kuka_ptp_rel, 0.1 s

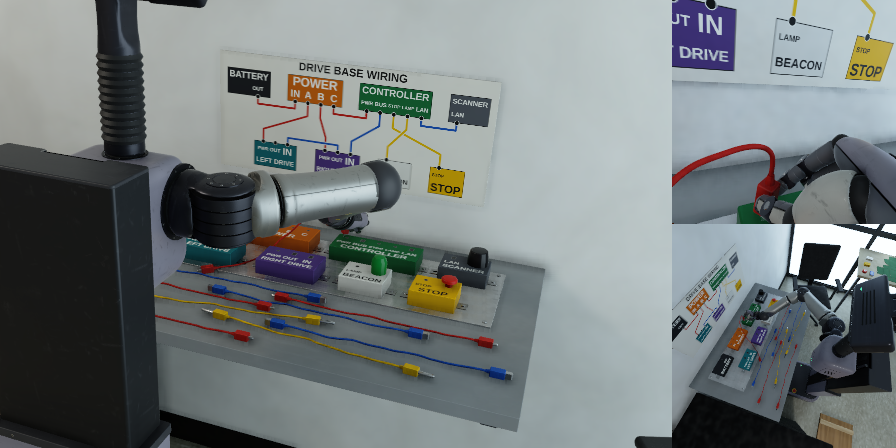R joints 94 44 58 88 20 41 -29, 667 -179 71, 53 41 -74, 70 -70 12, 0, tips 18 34 103, 12 54 106, 6 38 53, -8 36 46. Torso joints 772. Base. Camera -858 -626 735, 88 27 -38, 32 -95 5

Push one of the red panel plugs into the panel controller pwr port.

SET_thumb({thumb_x -0.6, thumb_y -6.4, thumb_z 3.6})
SET_index({index_x -1.6, index_y 6.6, index_z 3.8})
